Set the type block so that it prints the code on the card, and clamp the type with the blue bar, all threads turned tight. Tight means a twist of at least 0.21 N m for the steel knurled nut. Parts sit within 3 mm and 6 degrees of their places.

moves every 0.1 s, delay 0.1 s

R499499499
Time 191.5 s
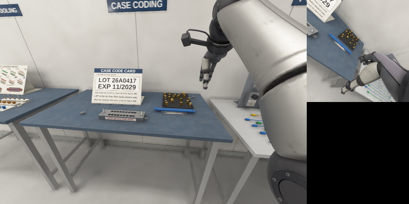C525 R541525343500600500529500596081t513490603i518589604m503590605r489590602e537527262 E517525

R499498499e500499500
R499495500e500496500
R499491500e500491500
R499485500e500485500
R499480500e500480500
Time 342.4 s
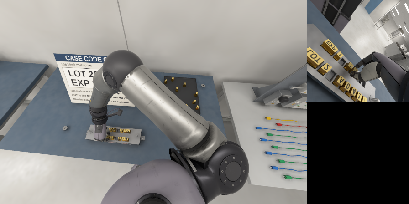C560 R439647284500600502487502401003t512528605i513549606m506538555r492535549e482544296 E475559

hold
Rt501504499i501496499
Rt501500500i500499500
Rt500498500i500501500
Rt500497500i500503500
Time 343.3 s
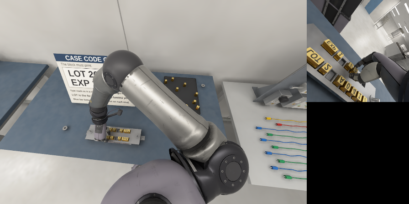C560 R439647284500600502487502401012t512522605i513556606m506538557r492535551e482544296 E475559

Ri500500499r500499504
Rm500499503
hold
Rt500501500m500500502
hold
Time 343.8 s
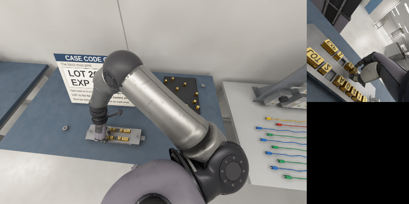C560 R439647284500600502487502401011t512523605i513556605m506537562r492534555e482544296 E475559

R500499499r500500501
R500494499
R500485499
R508480504500503500500e513483503
R521480511500508500500
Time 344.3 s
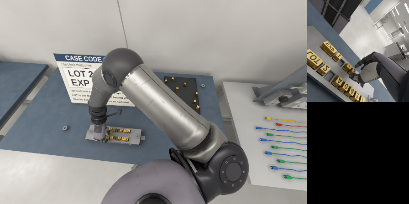C560 R441642285500600502485502401011t512523605i513556605m506537562r492534556e483541295 E475559

R536484519500514500500
R548488526499519500500e535474513
R555492529499521500500e535475510
R558495531500522500500e533478508
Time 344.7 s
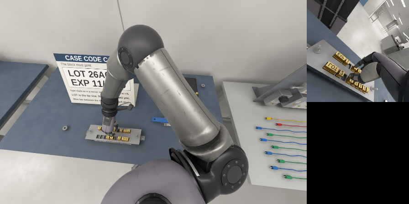C560 R454639293500600501466501406011t512523605i513556605m506537562r492534556e495532300 E475559

R558496531500523500500e535482508
R558496531500523500500e540486511
R558497531500523500500e545490513
R558498532500522499500e546492513
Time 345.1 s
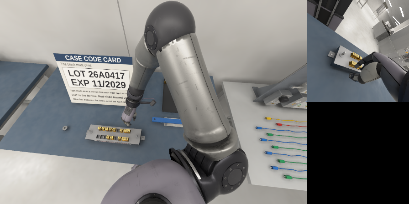C560 R478637306500600501438501421011t512523605i513556605m506537562r492534556e509526304 E475559

R558499531500522499500e547495511
R558499531500522499500
R558499531500523500500
R558499531500523500500
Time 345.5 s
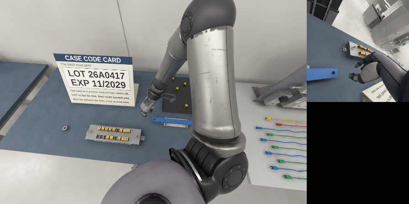C560 R499637317500600500419500442011t512523605i513556605m506537562r492534556e526525307 E475559

R558500531500523499500e540503503
R558501531500522499500e538504502
R558501531500522499500e536507502
R558502531500523500500
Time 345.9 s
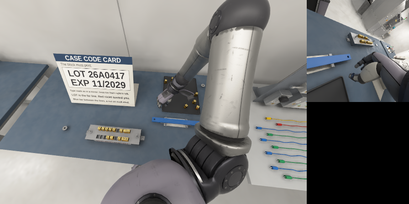C560 R517638327500600500407500463011t512523605i513556605m506537562r492534556e540527308 E475559

R557502531500523500500
R557502531500523500500
R557503531500522499500e528514501
R558504531500522499500
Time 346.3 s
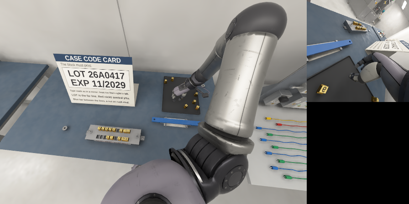C560 R540639340500600500400500494011t512523605i513556605m506537562r492534556e550531309 E475559

R557505531500522499500
R556505530501522500500
R552506528501521500500e523522502
R546507524501518500500e522522501
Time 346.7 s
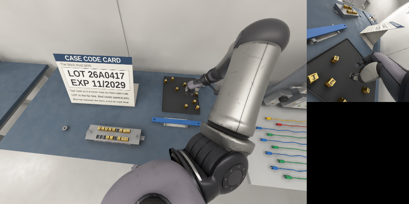C560 R560641351500600500402500520011t512523605i513556605m506537562r492534556e558538310 E475559

R537508519500515499500e518521502
R527509515500511499500
R517510510501507499500
R508509505501504499500
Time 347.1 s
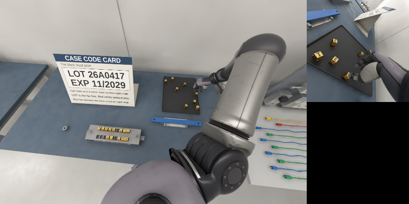C560 R569645356500600500405500533011t512523605i513556605m506537562r492534556e563546311 E475559

R503506501
hold
R499500499
hold
hold
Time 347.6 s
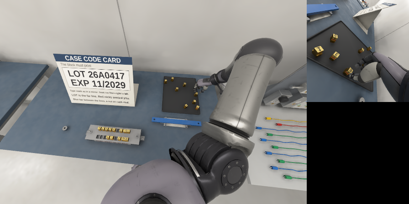C560 R570646356500600500406500534011t512523605i513556605m506537562r492534556e564547311 E475559

hold
hold
R498499499
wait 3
R498503499500500501500
R497507498
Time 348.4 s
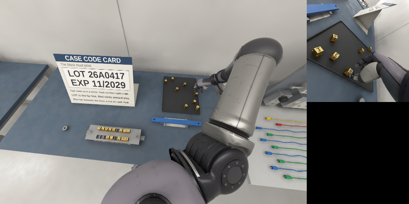C560 R569646356500600500406500533011t512523605i513556605m506537562r492534556e564547311 E475559

R498510498
R499510499
R499508499
R499507499
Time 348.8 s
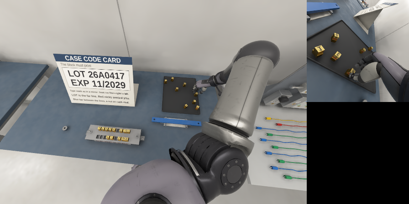C560 R569650356500600500406500533011t512523605i513556605m506537562r492534556e565550312 E475559

Re507504497
Re512503494
Rt500505500i500497500e513502493
R500500499500499500500t500506500i500496500
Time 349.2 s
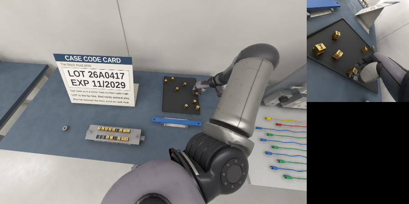C560 R569651356500600500406500533010t512523605i513556605m506537562r492534556e568551310 E475559

Rt500506500i500496500
R499500500t500506499i500496500
R499500500i500496500
Rt500502499i500498499
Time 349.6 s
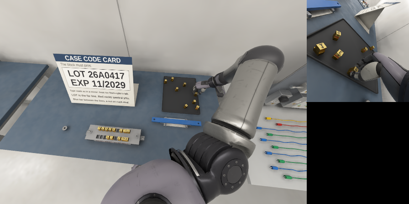C560 R569651356499600500406500533003t512529605i513552606m506537562r492534556e568551310 E475559

R499498499t501506498i501494498m500500498r500500498
R499491499t501507498m500500497
R497482499r500500497
R487477498500501500500m500500497
